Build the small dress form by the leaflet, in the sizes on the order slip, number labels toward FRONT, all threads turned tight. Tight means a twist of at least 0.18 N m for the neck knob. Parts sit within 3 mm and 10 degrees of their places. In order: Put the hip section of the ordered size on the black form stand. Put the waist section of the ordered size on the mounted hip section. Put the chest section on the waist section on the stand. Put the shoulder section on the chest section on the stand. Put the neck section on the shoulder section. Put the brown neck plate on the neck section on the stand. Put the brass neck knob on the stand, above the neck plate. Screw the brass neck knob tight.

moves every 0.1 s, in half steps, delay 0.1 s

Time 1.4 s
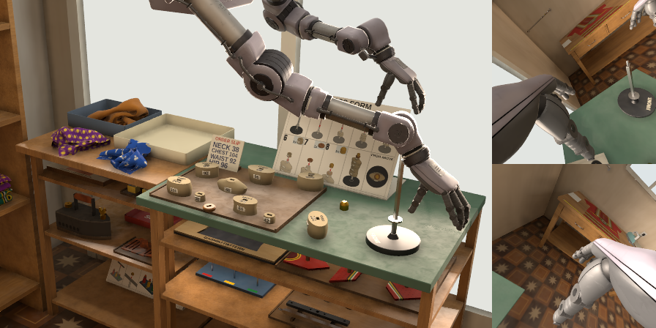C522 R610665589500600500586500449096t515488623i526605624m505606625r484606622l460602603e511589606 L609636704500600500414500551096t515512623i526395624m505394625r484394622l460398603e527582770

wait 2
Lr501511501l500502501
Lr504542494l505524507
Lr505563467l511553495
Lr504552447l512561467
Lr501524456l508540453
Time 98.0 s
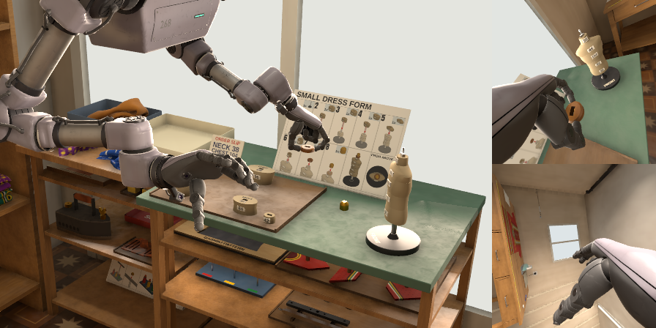C522 R490620506541532415575435512096t515488623i526605624m505606625r484606622l460602603e375606573 L546661678500600500401500485021t515478608i523429609m505455563r488457556l472460550e458593722

L609446467500542500500
L610446468500542500500
L610448466500542500500
L610452468500544500500
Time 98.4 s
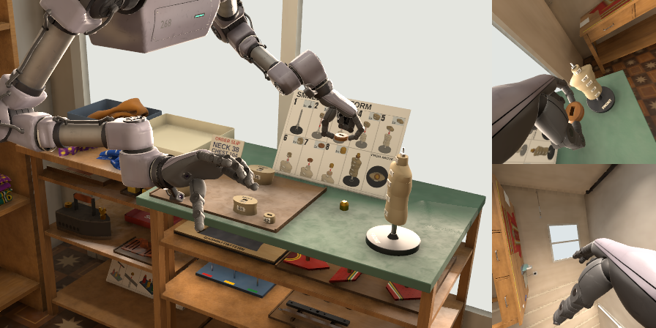C522 R490620506541532415575435512096t515488623i526605624m505606625r484606622l460602603e375606573 L568649671500600500401500515021t515478608i523429609m505455563r488457556l472460550e491582735

L604458468500542500500
L597466472500538500500
L587474472499532498500
L578480475499532498500
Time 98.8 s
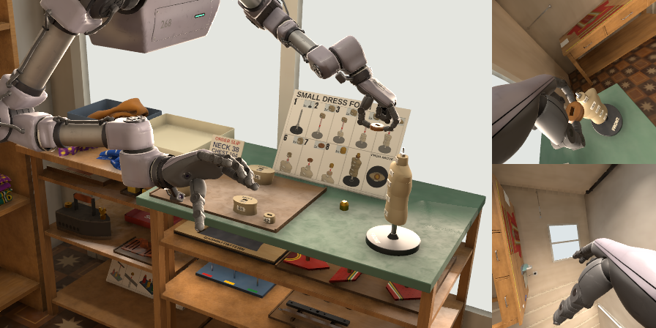C522 R490620506541532415575435512096t515488623i526605624m505606625r484606622l460602603e375606573 L590640665500600500410499544021t515478608i523429609m505455563r488457556l472460550e512576734

L580486476502532499500
L581498475502532499500
L580512473500532500500
L561530479500526500500
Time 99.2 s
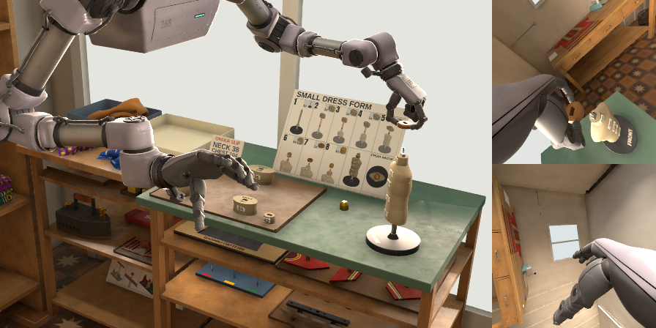C522 R490620506541532415575435512096t515488623i526605624m505606625r484606622l460602603e375606573 L607638660500600500422500563021t515478608i523429609m505455563r488457556l472460550e520591720

L539544487500518497500
L516536494
L504516499502502499500
hold
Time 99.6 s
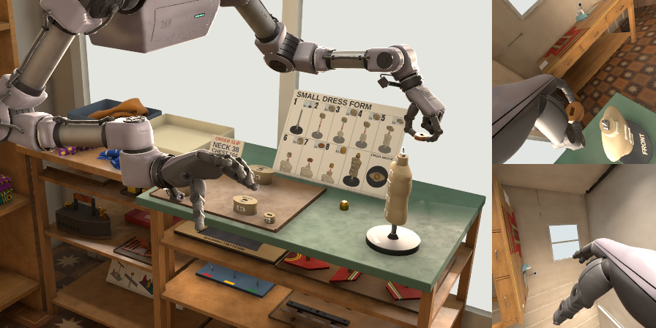C522 R490620506541532415575435512096t515488623i526605624m505606625r484606622l460602603e375606573 L616645656500600500432500573021t515478608i523429609m505455563r488457556l472460550e526599706

hold
L482502500
L463502500
L452506499
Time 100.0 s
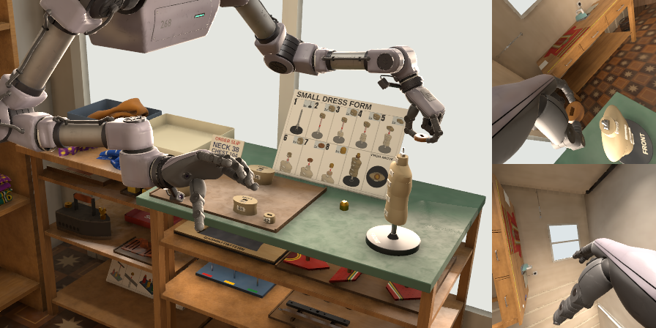C522 R490620506541532415575435512096t515488623i526605624m505606625r484606622l460602603e375606573 L615645656500600500432500573021t515478608i523429609m505455563r488457556l472460550e525599706

L453508498
L465512499
L477514501
L490514501
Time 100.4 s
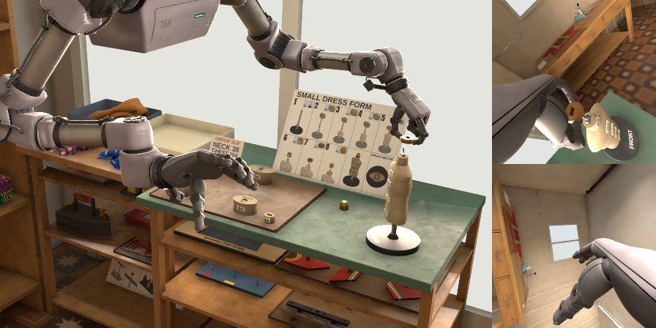C522 R490620506541532415575435512096t515488623i526605624m505606625r484606622l460602603e375606573 L606646656500600500432500573021t515478608i523429609m505455563r488457556l472460550e519598713

L497516500
L500518500
L500518500
L500518500
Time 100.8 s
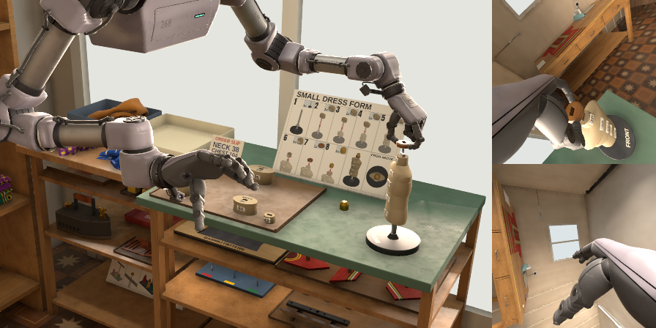C522 R490620506541532415575435512096t515488623i526605624m505606625r484606622l460602603e375606573 L605650656500600500432500573021t515478608i523429609m505455563r488457556l472460550e517600712

L500520500
L500518500
L500514500
L500512500
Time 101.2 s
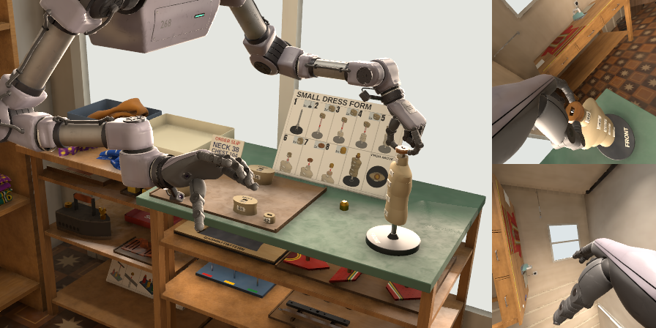C522 R490620506541532415575435512096t515488623i526605624m505606625r484606622l460602603e375606573 L605654656500600500432500573021t515478608i523429609m505455563r488457556l472460550e516602710

L500510500
L500510500
L500508500
hold
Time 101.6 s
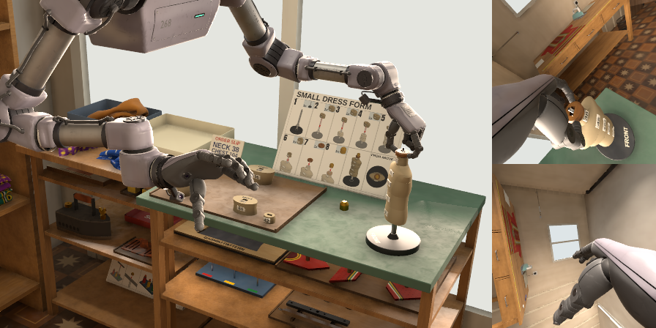C522 R490620506541532415575435512096t515488623i526605624m505606625r484606622l460602603e375606573 L605656656500600500432500573021t515478608i523429609m505455563r488457556l472460550e516603709

hold
hold
Lt501497499i500503499
Lt500500499i500501500
Lt500501500i500499500
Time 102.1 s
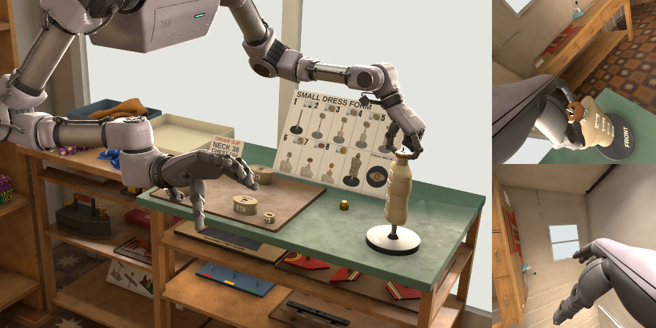C522 R490620506541532415575435512096t515488623i526605624m505606625r484606622l460602603e375606573 L605656656500600500432500573021t515478608i523429609m505455563r488457556l472460550e515603708

hold
Lt500501500i500499500
Lt500502500i500499500
Lt500506501i500495501m500500501
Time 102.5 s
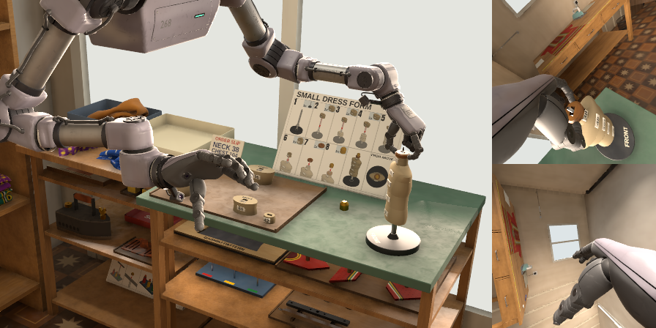C522 R490620506541532415575435512096t515488623i526605624m505606625r484606622l460602603e375606573 L605656656500600500432500573023t515479608i523427609m505455563r488457556l472460550e515603708

Lt500509504i501492505m500501505r500502504l500501504
Lt500507504i500494504m500500506r500503506l500501505
Lt500503503i500497503m500500506r500502507l500501505
Lm500500506r500501506l500501505
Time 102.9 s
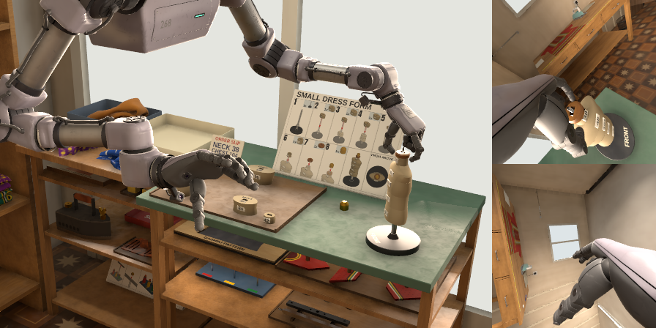C522 R490620506541532415575435512096t515488623i526605624m505606625r484606622l460602603e375606573 L605657656500600500432500573035t515488612i524420613m505456568r488459560l473461554e515603708

Lm500501505r500501504
Lr500501503l500501503
Ll500501502
Lm500500501r500500501
L500488500
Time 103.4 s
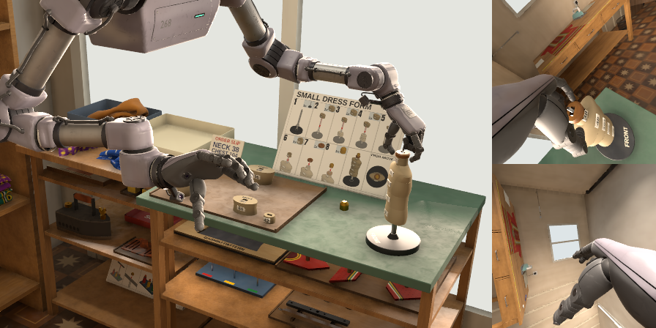C522 R490620506541532415575435512096t515488623i526605624m505606625r484606622l460602603e375606573 L605657656500600500432500573034t515487612i524420613m505457574r489460566l473462559e515603708

L500466500
L500448500
L500440500
L500450500
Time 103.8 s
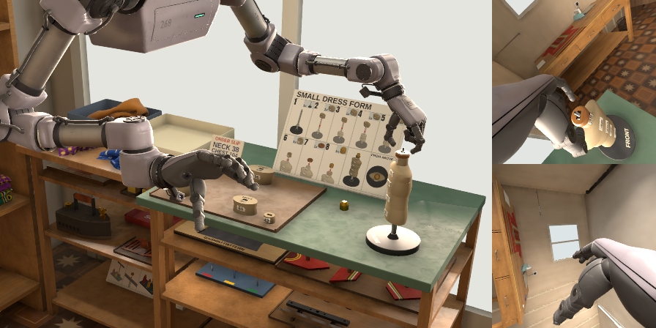C522 R490620506541532415575435512096t515488623i526605624m505606625r484606622l460602603e375606573 L604649656500600500432500573034t515487612i524420613m505457574r489460566l473462560e517600712

L500474500
hold
hold
hold
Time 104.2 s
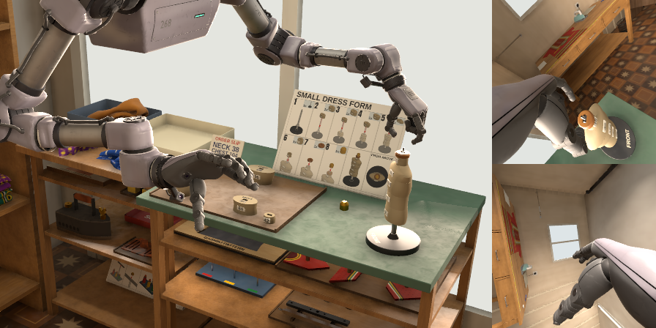C522 R490620506541532415575435512096t515488623i526605624m505606625r484606622l460602603e375606573 L604644656500600500432500573034t515487612i524420613m505457574r489460566l473462560e518596715

Lt500501501i500499502m500500501
Lt500505505i500493507m500499511
Lt500513510i501484511m500486534
Lt500519510i502479509m500463547
Lt500519505i502483503m500442538
Lt500512501m500455518
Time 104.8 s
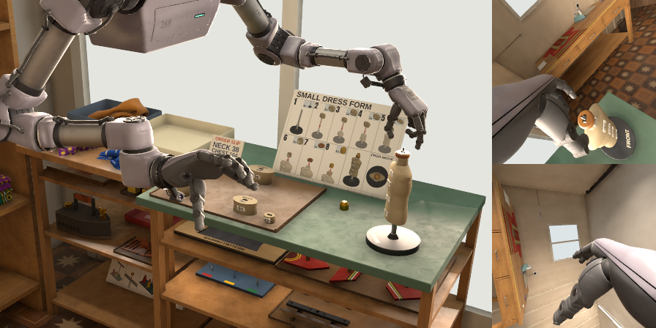C522 R490620506541532415575435512096t515488623i526605624m505606625r484606622l460602603e375606573 L604644656500600500432500573060t515499622i525403625m505445607r489460566l473462560e518596715

Lm500473502
Lt500502499m500488499
Lt500501500
hold
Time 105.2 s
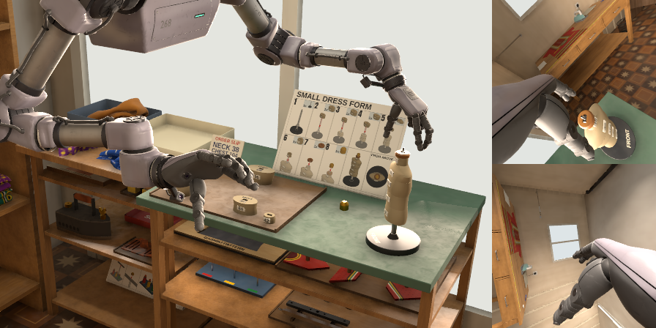C522 R490620506541532415575435512096t515488623i526605624m505606625r484606622l460602603e375606573 L604644656500600500432500573096t515511623i526399626m505398625r489460566l473462560e518596715

hold
hold
hold
L495482515500490500500t500498501i500499500m500503501
L486466530500478500500t500495501i500503499m500506500
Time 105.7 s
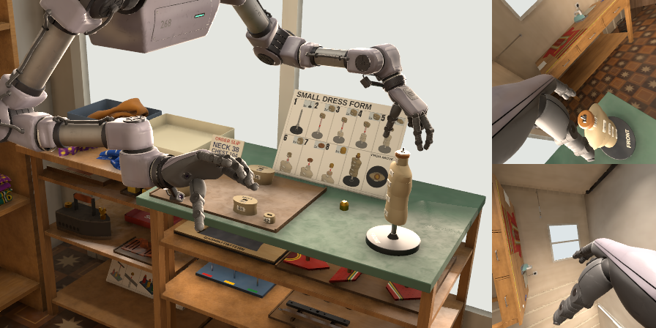C522 R490620506541532415575435512096t515488623i526605624m505606625r484606622l460602603e375606573 L604644656500600500432500573096t515512623i525399626m505394625r489460566l473462560e518596715

L478472545500466500500t500492501i499506499m500509500
L472490550500458500500t500489501i499509500m500511500
L469508550498456501500t500488501i499509500m500511500
L471516552498456501500i499510500m500511500
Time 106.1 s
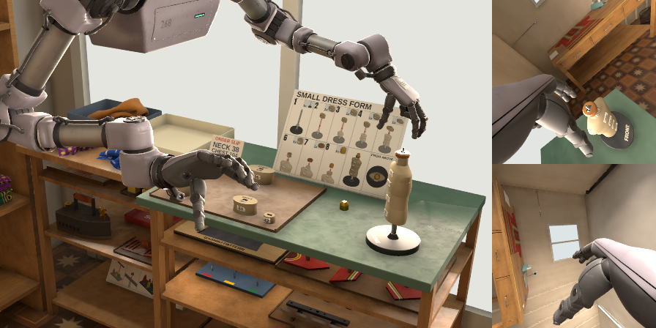C522 R490620506542532415575435512096t515488623i526605624m505606625r484606622l460602603e375606573 L601639664500600501417500556086t515506624i525405625m505403625r489460566l473462560e516582728

L469526556500454500500i499511500m500511500
L466534558500452500500t500499498i499511500m500511500
L459550569498442501500t500496499i500505500m500505500
L454566582500432500500t500492500i500505500m500505500
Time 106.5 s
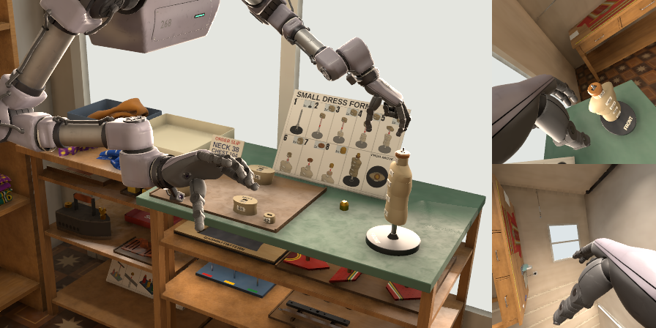C522 R490620506541532415575435512096t515488623i526605624m505606625r484606622l460602603e375606573 L594644675500600501404500527064t515496625i524418626m505417625r489460566l473462560e514570736

L453580583500430500500t500490500m500503500
L456590578500434500500t500499500m500502500
L461600574500440500500t500495499i500504499m500505499r500500498l500500499
L464606563500448500500t500499500i500501500m500501500r500500501l500500501
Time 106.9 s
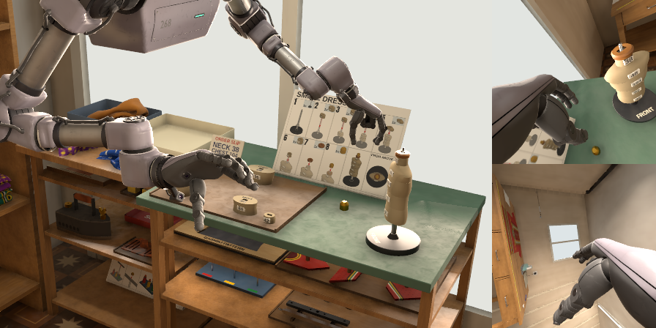C522 R490620506541532415575435512096t515488623i526605624m505606625r484606622l460602603e375606573 L585660692500600500402500480051t515488625i523422626m505422625r489460566l473462560e498584733

L471612552500456500500t500495500i500499500r500500501l500500501
L475618545500462500500i500500501m500501500r500500501l500499500
L481622533502470499500i500499500m500499500l500500499
L486620523502480499500
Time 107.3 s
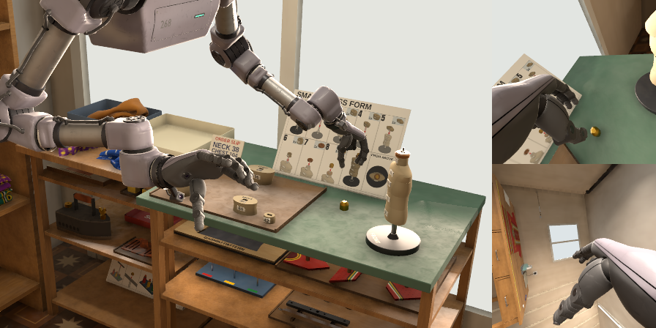C522 R490620506541532415575435512096t515488623i526605624m505606625r484606622l460602603e375606573 L578683704500600500414499449047t515485624i523423625m505423625r489460566l473462560e487602719

L492608512500488500500
L498582507500494500500
L501548502
hold
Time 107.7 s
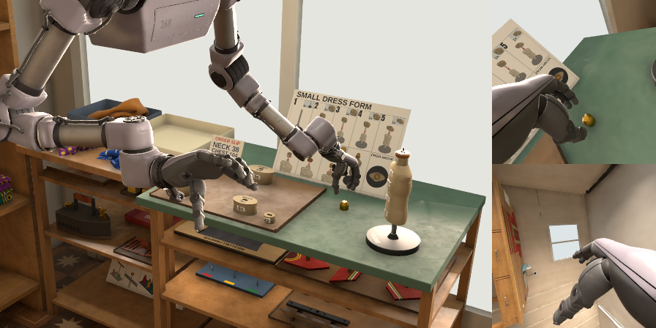C522 R490620506541532415575435512096t515488623i526605624m505606625r484606622l460602603e375606573 L576704708500600500420499440046t515484624i523423625m505422625r489460566l473462559e488612704

hold
hold
hold
L500514500
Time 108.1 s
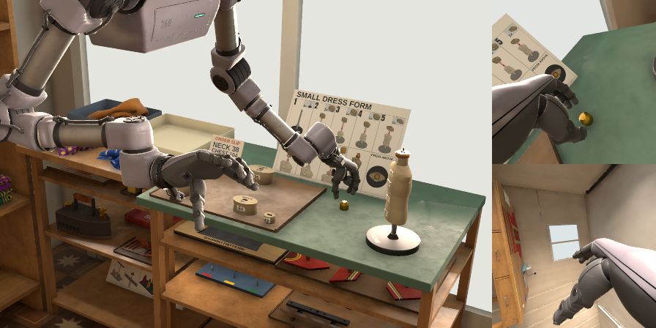C522 R490620506541532415575435512096t515488623i526605624m505606625r484606622l460602603e375606573 L576707708500600500420500440046t515484624i523423625m505422625r489460566l473462559e489613702

L501528502
L502536499
L502534499
L500532500
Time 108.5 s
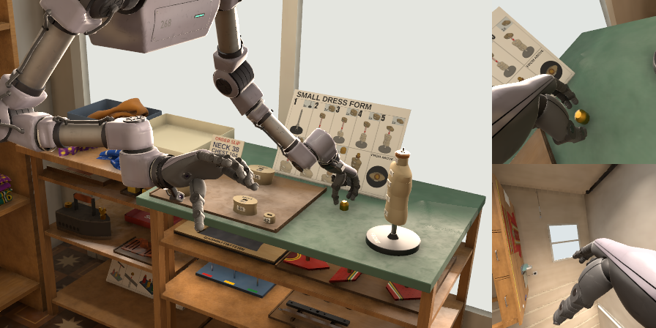C522 R490620506541532415575435512096t515488623i526605624m505606625r484606622l460602603e375606573 L577712708500600500420500440046t515484624i523423625m505422625r489460566l473462559e491615699

L500526500t500498500i500502500m500501500
L500514500t500495500i500505500m500505500
Lt500492500i499508500m500508500
Lt500489500i499510500m500511500
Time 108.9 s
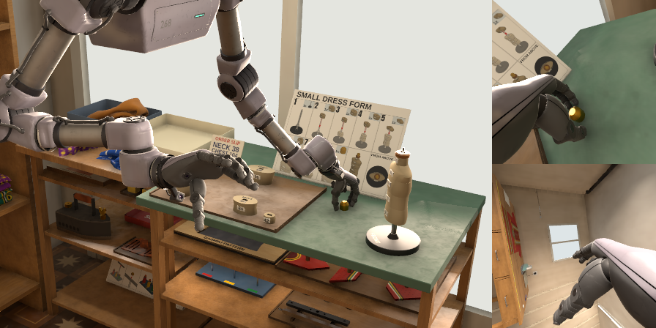C522 R490620506541532415575435512096t515488623i526605624m505606625r484606622l460602603e375606573 L577717707500600500420500440041t515481625i523426625m505425625r489460566l473462559e494617694

Lt500489500i499511500m500511500
Lt500495500i500502500m500504500
Lt500499499i500501499m500499499r500500499
Lt501493497i500502498m500500498r500500497l500500498
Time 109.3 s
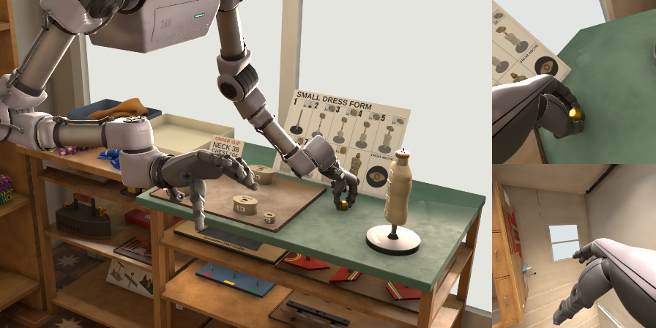C522 R490620506541532415575435512096t515488623i526605624m505606625r484606622l460602603e375606573 L577716707500600500420500440023t515472625i522434626m505435625r489460566l473462559e494617694

Lt501487496i499507498m500504498
Lt501488496r500500497l500500497
Lt501488497i499509498m500506499r500500497
L501492502t502488497i499510498l500500498
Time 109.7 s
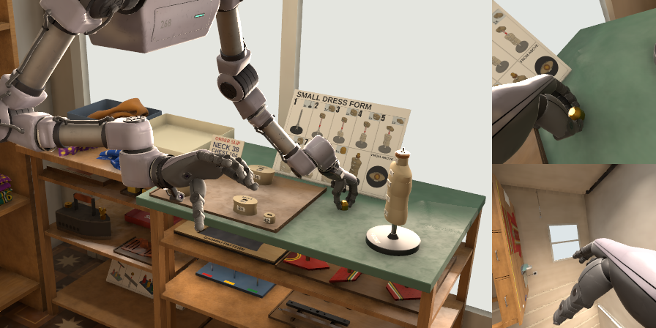C522 R490620506541532415575435512096t515488623i526605624m505606625r484606622l460602603e375606573 L576717708500600500420500440020t515469623i522434625m505435624r489460563l473462556e494617694

L501482502m500506498r500500497l500500498
L500468503t502486496m500506498r500500497l500500498
L500458500i499510497m500506498l500499498
L500450500r500499497l500499498
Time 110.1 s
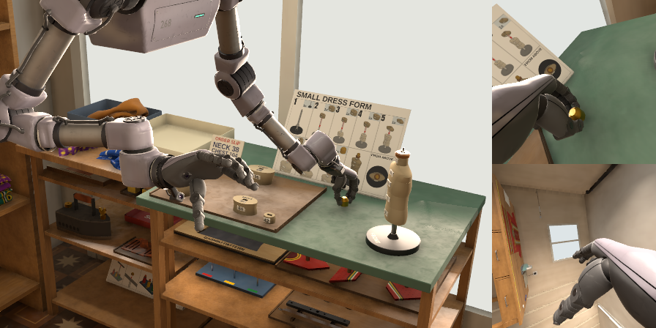C522 R490620506541532415575435512096t515488623i526605624m505606625r484606622l460602603e375606573 L577712708500600500420500440019t515470624i522435625m505436624r489460559l473462554e492616697

L502452499
L502466499
Lr500499499l500499499
hold
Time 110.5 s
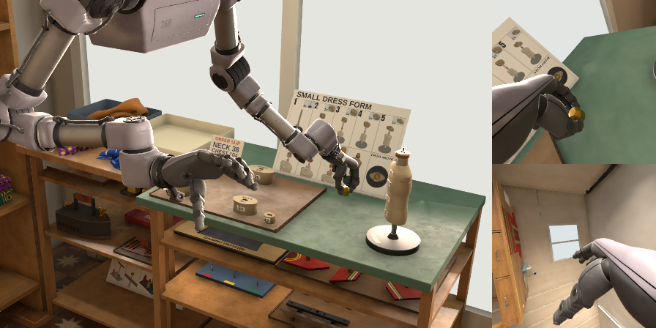C522 R490620506541532415575435512096t515488623i526605624m505606625r484606622l460602603e375606573 L577704708500600500420500440019t515470624i522435625m505437624r488459557l473461552e488613704

hold
L505466493500498500500r500498499l500499499
L511430482500494500500
L519402467500490500500
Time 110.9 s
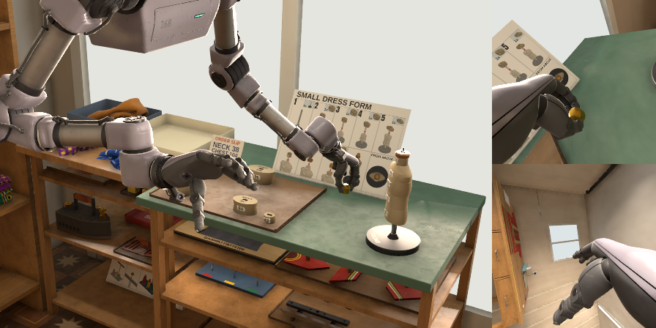C522 R490620506541532415575435512096t515488623i526605624m505606625r484606622l460602603e375606573 L577699706500600500421500439019t515470624i522435625m505437624r488457556l472460551e488612705

L526396454500488500500
L533394443500486500500
L537392436500484500500
L538396433500482500500
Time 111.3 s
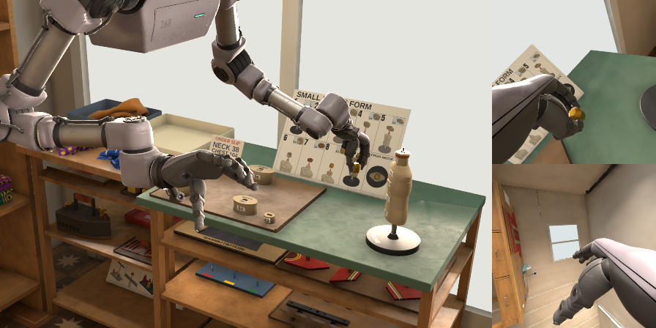C522 R490620506541532415575435512096t515488623i526605624m505606625r484606622l460602603e375606573 L583678697500600500427500432019t515470624i522435625m505437624r488457555l472460551e489609710

L539400432500482500500
L541400428500482500500
L542402427501480502500
L544406425501480502500
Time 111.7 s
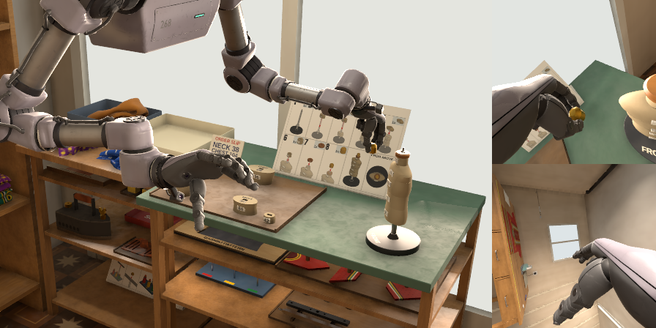C522 R490620506541532415575435512096t515488623i526605624m505606625r484606622l460602603e375606573 L590658683501600500436501423019t515470624i522435625m505437624r488457555l472460551e498613702

L544412425500480500500
L537432436500482500500
L529452448500486500500
L516478470
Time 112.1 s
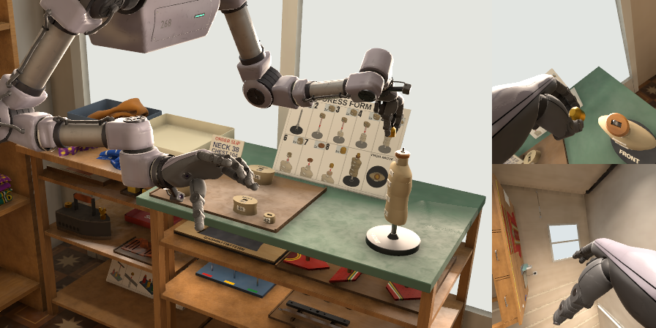C522 R490620506541532415575435512096t515488623i526605624m505606625r484606622l460602603e375606573 L598641669501600500447500415019t515470624i522435625m505437624r488457555l472460551e511617681

hold
L500500500
hold
L503500497
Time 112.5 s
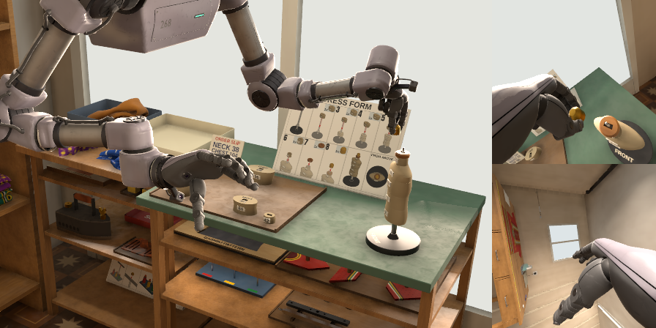C522 R490620506541532415575435512096t515488623i526605624m505606625r484606622l460602603e375606573 L600640666501600500448501415019t515470624i522435625m505437624r488457555l472460551e515617675

L507502483
L511504467
L513506454
L513510454
